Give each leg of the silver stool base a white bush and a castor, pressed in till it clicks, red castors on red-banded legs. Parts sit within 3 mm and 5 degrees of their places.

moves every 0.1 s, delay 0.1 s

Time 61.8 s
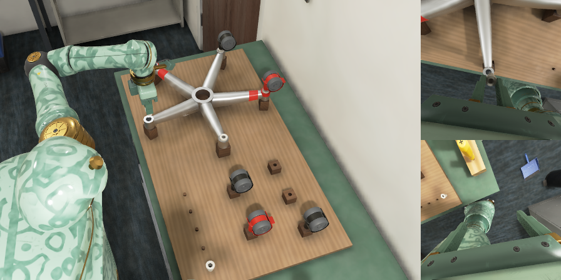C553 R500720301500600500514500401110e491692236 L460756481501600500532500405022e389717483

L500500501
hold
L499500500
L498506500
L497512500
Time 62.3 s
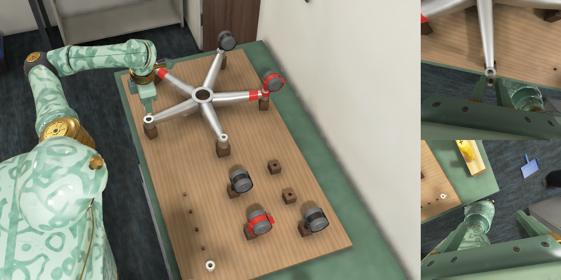C553 R500720301500600500514500401110e491692236 L460756481500600500532500405022e389717483

L497515500
L498514500
L499512500
L500511500e500505500
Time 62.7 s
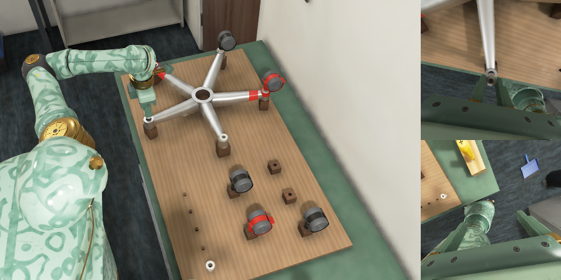C553 R500720301500600500514500401110e491692236 L459761481500600500532500405022e387718482

L500511500e500506499
Re501500501 L500511500e500506499
L500514500
L499517500
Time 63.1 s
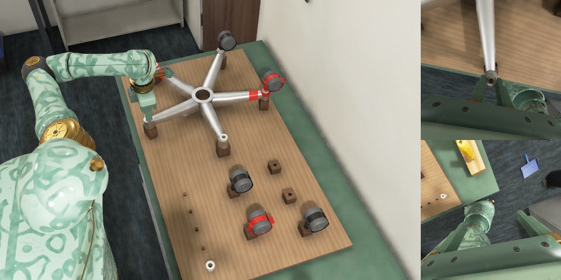C553 R500720301500600500514500401110e491693236 L459765481501600501532501405022e387720482

L499520500
L499520500
L499516501
hold
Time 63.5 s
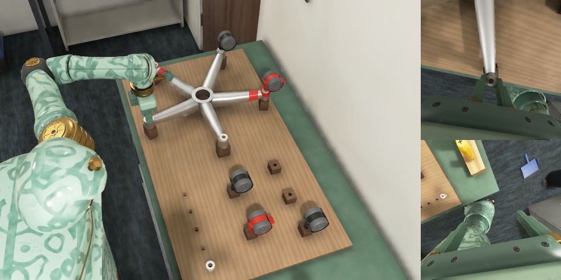C553 R500720301500600500514500401110e491692236 L459768481501600501532501405023e386721481

hold
hold
L499505501
L499500501499500501522
L500499501
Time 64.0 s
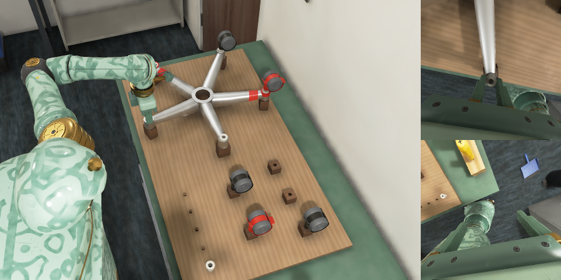C553 R500720301500600500514500401110e491693236 L459768481501600501532500405022e386721481

L500498500
hold
L500498499
L501490499e502501501
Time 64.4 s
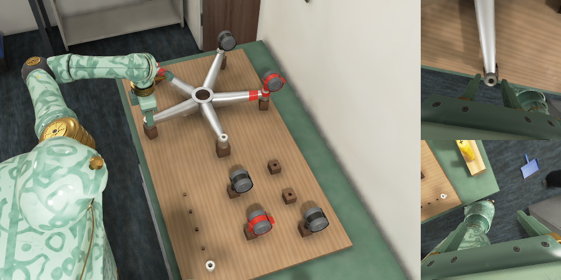C553 R500720301500600500514500401110e491692236 L459768481501600500532500405044e386720482

L502482496
L507482487
L512490477500501501500
L519498465500502500500
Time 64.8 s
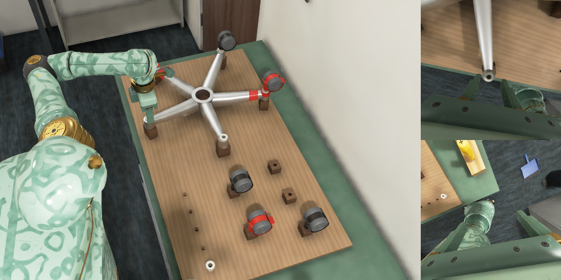C553 R500720301500600500514500401110e491692236 L460762479501600500532500405044e388719483

L523503456500503500500e534491512
L524506452500504500500e542491513
L525506452499504500500
L525506451499504500500
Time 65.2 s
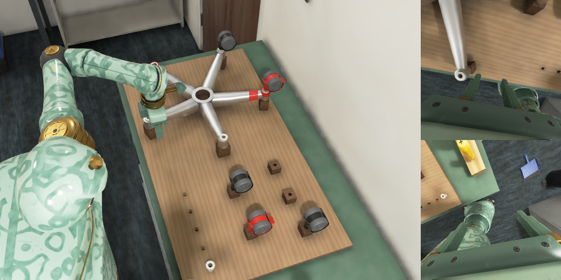C553 R500720301500600500514499401110e491692236 L468763465500600501529501404044e402714488

L524506451500503500500
L524507449500503499500
L523507449499504499500
L522506449499504499500
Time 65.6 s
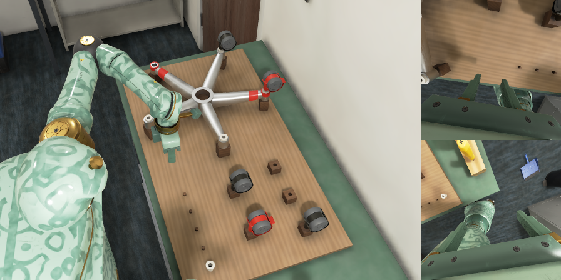C553 R500720301500600499514499401110e491692236 L480766442500600501523501403044e426708491

L522506449499504499500e567488480
L521506449499504500500
L521506449500504500500
L520506448500503499500
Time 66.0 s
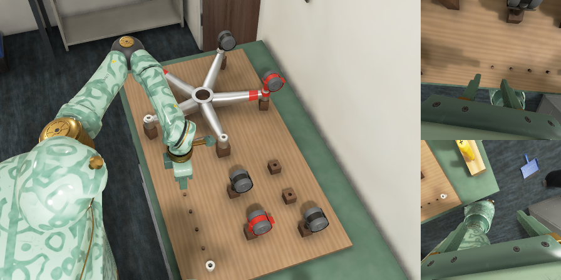C553 R500720301500600499514499401110e491692236 L489769421499600500518501402044e454704484

L519506448499503499500
L518506448499504499500
L518506448499504499500
L518506447499504499500
